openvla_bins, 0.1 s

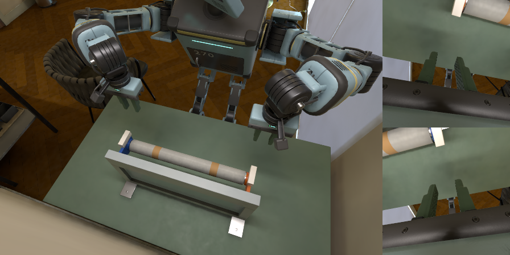R -198 -70 717, 5 53 84, -95 -24 21, 32. L 210 31 628, 5 51 86, -95 -25 20, 32. Base. Camera 883, -5 -53 -85

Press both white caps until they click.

done
